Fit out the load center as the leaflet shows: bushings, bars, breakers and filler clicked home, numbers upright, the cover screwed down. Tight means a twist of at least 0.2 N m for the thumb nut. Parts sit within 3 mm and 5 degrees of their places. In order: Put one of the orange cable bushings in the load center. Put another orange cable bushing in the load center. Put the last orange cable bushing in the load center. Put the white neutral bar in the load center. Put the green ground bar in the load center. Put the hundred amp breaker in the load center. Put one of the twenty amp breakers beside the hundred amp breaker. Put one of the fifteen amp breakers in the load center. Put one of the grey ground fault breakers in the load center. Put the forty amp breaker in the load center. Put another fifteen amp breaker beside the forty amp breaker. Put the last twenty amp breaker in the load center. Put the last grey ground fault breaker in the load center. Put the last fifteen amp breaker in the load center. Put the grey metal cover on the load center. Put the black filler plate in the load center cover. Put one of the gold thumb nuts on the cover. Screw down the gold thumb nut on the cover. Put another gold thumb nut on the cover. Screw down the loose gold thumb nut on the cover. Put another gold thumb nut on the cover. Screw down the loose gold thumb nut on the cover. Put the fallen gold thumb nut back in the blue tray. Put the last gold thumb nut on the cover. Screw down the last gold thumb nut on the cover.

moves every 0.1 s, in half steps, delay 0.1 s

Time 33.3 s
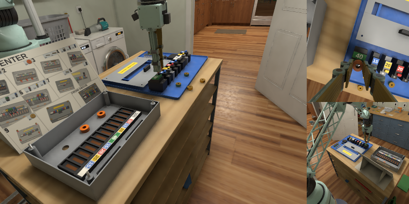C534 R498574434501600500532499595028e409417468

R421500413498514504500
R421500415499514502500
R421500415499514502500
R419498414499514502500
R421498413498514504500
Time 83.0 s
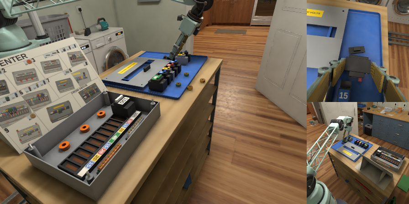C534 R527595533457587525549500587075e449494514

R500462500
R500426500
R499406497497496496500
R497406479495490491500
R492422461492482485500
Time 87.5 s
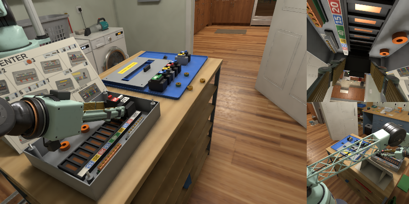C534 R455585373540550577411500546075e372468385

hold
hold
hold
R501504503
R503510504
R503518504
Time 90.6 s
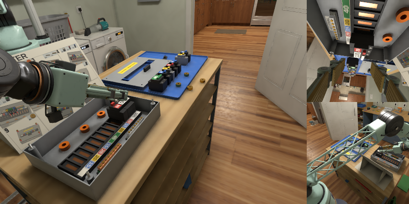C534 R461572381538558572412501547070e374451393

R561488597465498519500
R562492599465498519500
R562496599465498519500
R562496599465500519500
R564496600465500519500
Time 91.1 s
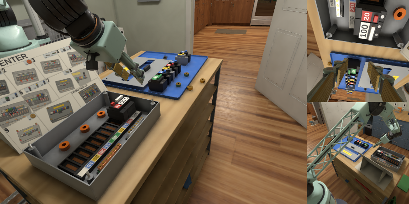C534 R476569406527581552411500546060e386427421

R562496599465500519500
R562498599466500517500
R562496599466500517500
R562498599466500517500
R561504597466500517500
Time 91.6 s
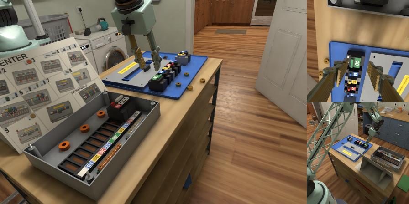C534 R492569431514595527411500546060e399415451

R555512590468500516500
R550520578472500513500
R536530556477500511500
R523536537481500507500
R509536518489500504500
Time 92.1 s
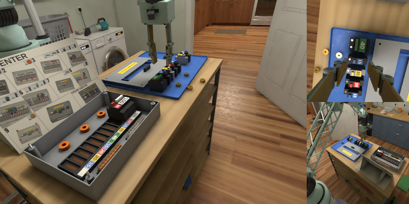C534 R504573451501600503412499547060e412418475

R504530506
R502514501
R500506500
hold
hold
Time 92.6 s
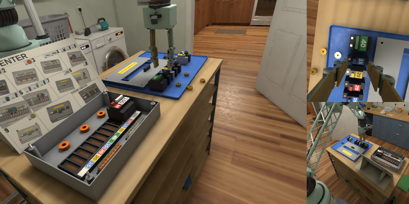C534 R505578452500600500412500547060e416421478

R500512500
R498524499
R498536499
R500536500
R500528500498500499500
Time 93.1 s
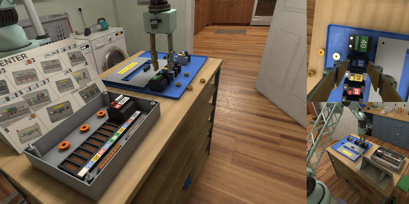C534 R505583452500600500412500547060e417424478

R500518500
R500508500
hold
hold
R500498500500500500460
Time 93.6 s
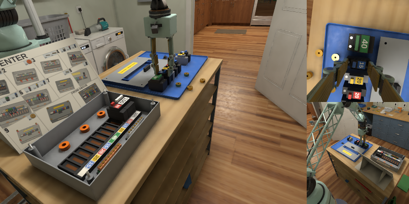C534 R505587452500600500412500547060e419426478

R500500500500500500460
R500500500500500500460
hold
R500500500500500500460
R500500500500500500490
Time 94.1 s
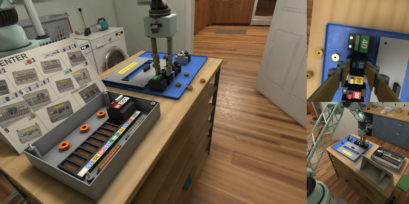C534 R505587452500600500412500547043e419426478

R500500500500500500490
R500500500500500500490
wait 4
R500482500
R500462500
R499428502
R498408499500502500500
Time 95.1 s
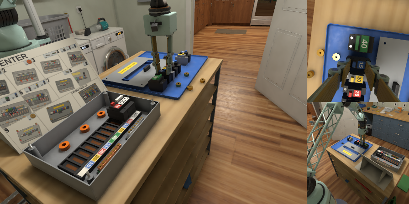C534 R505583452500600499412501547043e417424478

R493402492502520501500
R487414481501540503500
R479440464501556503500
R471460449501564503500
R464476439502568501500
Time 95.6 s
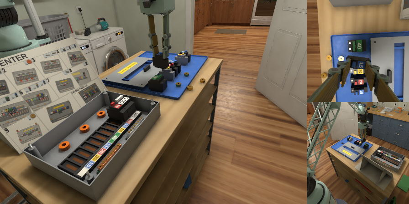C534 R503562449500600499425501566043e409412478

R462482436502568501500
R460486435499568502500
R459490437499566502500
R461492438499566502500
R462492436497566501500
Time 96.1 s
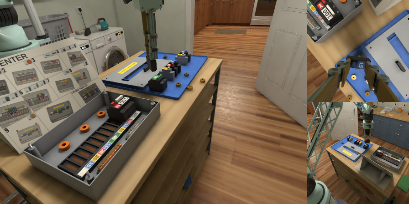C534 R493558433500600501477500597043e401408469

R460494435499568502500
R459496437499568502500
R459494437499568502500
R462494436499568502500
R462494436499568502500
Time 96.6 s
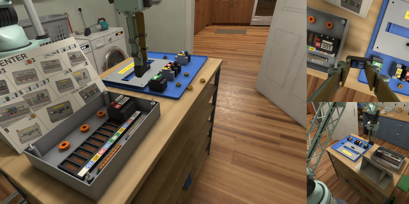C534 R482556416500600501537499593043e395406461

R460494435499566502500
R459494437497566501500
R460494435497566501500
R462496436499568502500
R462494436499568502500
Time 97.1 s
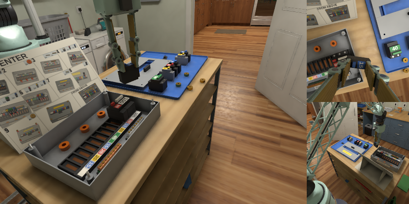C534 R472555400500600500583500555043e389405452

R461496438499568502500
R461498438498568499500
R459504437498566499500
R461510438499566502500
R463522441499566502500
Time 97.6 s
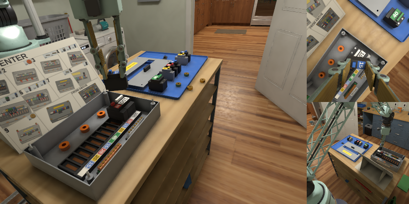C534 R462555384500600501600500497043e383405443

R470536451499562502500
R480556471497542501500
R494568489496520500500
R500572500
R501560503498500499500
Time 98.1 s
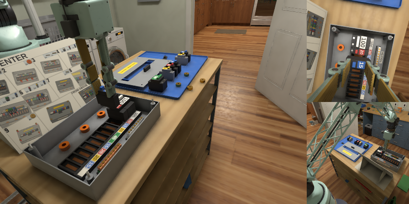C534 R455566373500600501589501454043e383411434

R499540502
R500526500
R500512500
hold
hold
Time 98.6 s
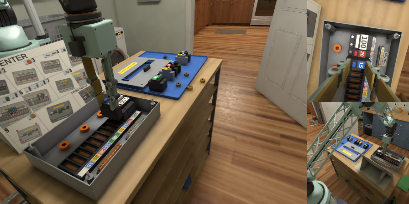C534 R456576373500600500589500454043e386416432

R501504503
R501512503
R501520503
R500522500
R500524500
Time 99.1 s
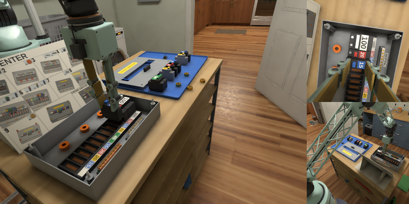C534 R456578374500600500589500454043e387417432

R500524500
R500524500498502499500
R500522500
R500520500
R500520500
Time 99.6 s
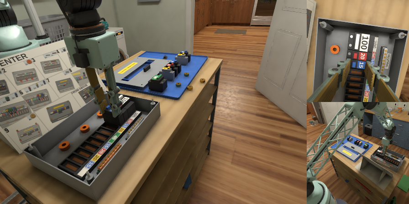C534 R456584374500600500589500454043e389420430

R499522502
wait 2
R499510502
R499500502500500500511
R499498502
hold
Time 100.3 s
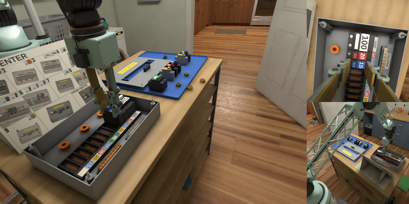C534 R456584374500600500589500454044e389420430

hold
hold
hold
R501482498
R503462504
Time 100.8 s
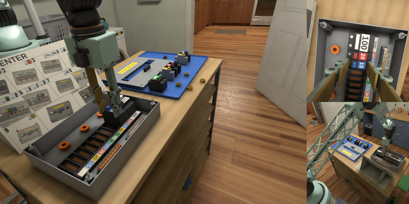C534 R456583374500600500589500454054e389420431

R513438519
R524432542500500500506
R543446569
R554468592
R564490600
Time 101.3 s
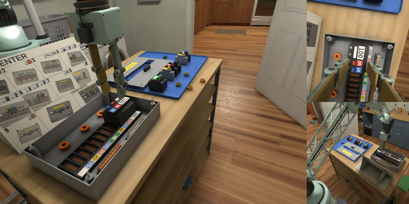C534 R462569384501600500589499454060e387412438

R565496603
R563498602
R563500602
R562500604
R562500604
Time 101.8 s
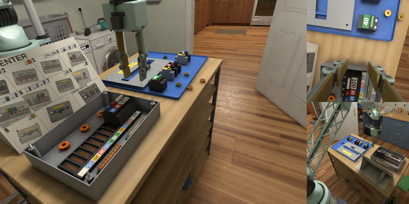C534 R478568410500600499589500453060e397411454

R562500604
R563500602
R563500602
R563502602
R563504602501500498500
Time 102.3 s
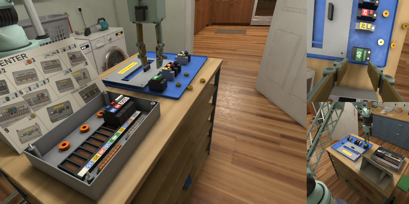C534 R495568437499600499589500453060e406413469

R559508600
R555514590
R546522577
R534530555
R521538536
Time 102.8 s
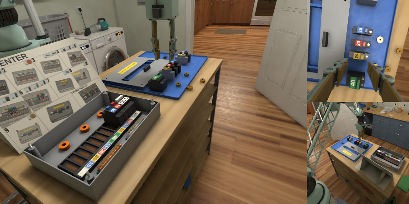C534 R508572459499600499588500453060e415418483

R511534514
R505526504
R500514500
R498506499
hold
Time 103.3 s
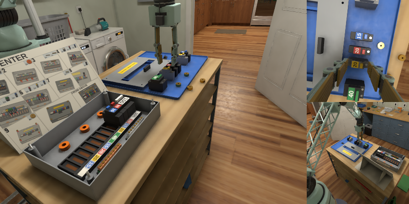C534 R511578463500600499589500453060e419423485

hold
R501512498
R502524496502500501500
R502536496
R501534498
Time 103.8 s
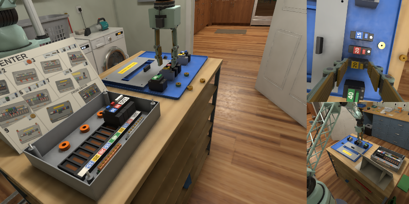C534 R511581462500600500589500454060e419424484

R500526500
R500520500
hold
hold
hold
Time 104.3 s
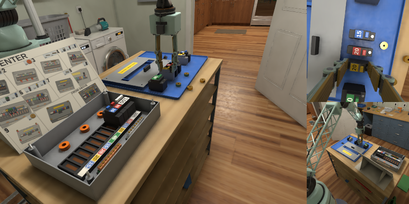C534 R511587462499600500589501454060e422428484

R500500500501500498460
R500500500501500498460
R501500498500500500460
R500500500500500500460
R500502500500500500460
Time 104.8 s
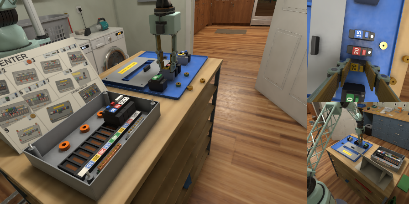C534 R511586462500600501589500454043e421428483

R500502500500500500490
R500502500500500500490
R500502500500500500490
hold
hold
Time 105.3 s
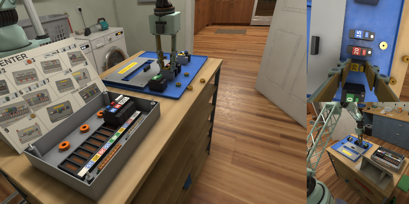C534 R511586462500600501589500454043e421427483

hold
hold
R500484500
R498464499500496500500
R496438494500478500500
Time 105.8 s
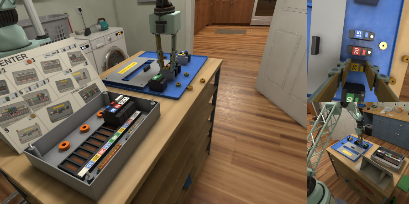C534 R511585462500600500589500454043e421427484

R492426488499456502500
R482420472501440503500
R474426457501436503500
R464442439502434501500
R459458432501432503500
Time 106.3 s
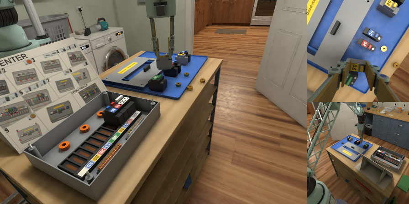C534 R507567455500600500600500496043e413417482

R454470423499432502500
R453480421499434502500
R453486421499434502500
R451490420499434502500
R451492420497432501500
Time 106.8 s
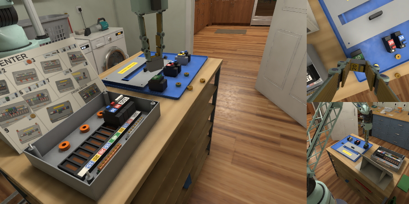C534 R495561436500600501584499554043e404410472

R451492420497432501500
R451490420497432501500
R451490420499434502500
R451490420499434502500
R451492420497434501500
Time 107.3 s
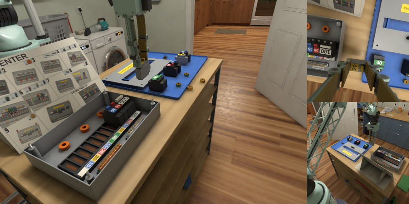C534 R482558415500600501538499592043e396407461

R451492420497432501500
R451492420497432501500
R452494418499434502500
R451494420499434502500
R451492420497432501500
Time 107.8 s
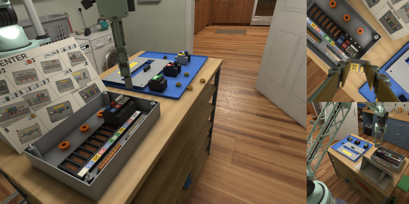C534 R469557395500600501479499598043e389406450

R451494420497432501500
R451498420497434501500
R453504421497434501500
R455516426498434499500
R459530432498438499500
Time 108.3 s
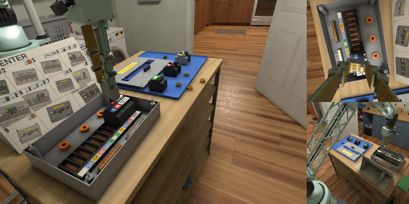C534 R457556374500600500427500568043e382407439

R474554457497456501500
R491568482497478501500
R499568497497492501500
R502556501
R499540502498500499500
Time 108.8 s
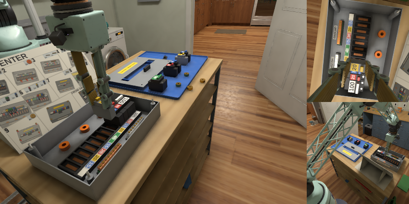C534 R452571367499600500411499546043e383414430

R499528502
R499512502
hold
hold
hold
R503504504
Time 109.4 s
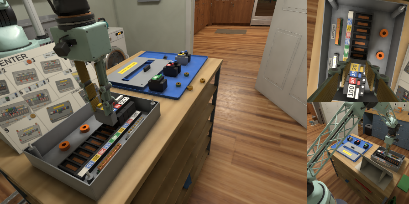C534 R452576367500600499411500546043e384417429

R504510506
R504518506
R502522505
R501524503
R502524501501500498500
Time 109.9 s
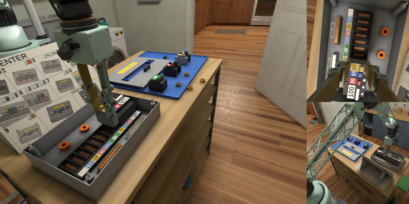C534 R453579368499600499411500546043e386418429

R500522500
R500522500
R500518500
R500522500
hold
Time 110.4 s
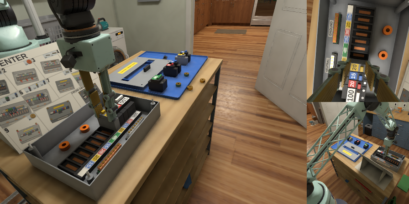C534 R453583368500600499411500546043e387421428

hold
R500510500
R500500500500500500511
R500498500
hold
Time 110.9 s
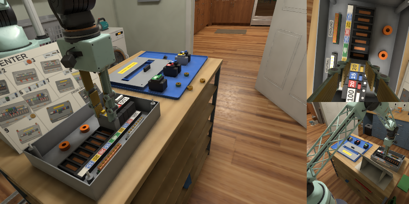C534 R453583368500600499411500546050e387421428

hold
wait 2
R500484500
R501466503
R508442515
R521434532500500500506
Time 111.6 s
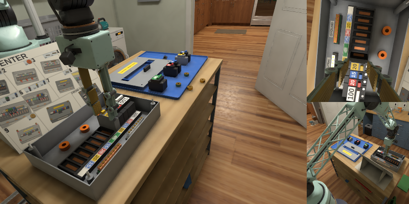C534 R453580368500600500411500546054e386419429

R537446557
R551466579
R559486591
R561494597
R559496596
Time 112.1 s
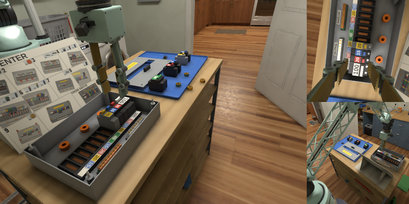C534 R463569384500600499411501546060e389411441

R560500594
R560500594503502499500
R560500594
R560500594
R560502594
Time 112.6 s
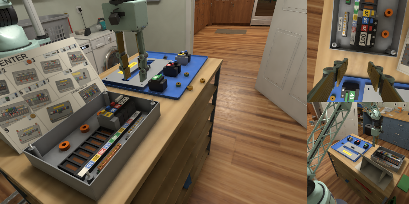C534 R479568408500600499412500547060e397411455

R558504593
R556508588
R550516578
R542524566
R530534545
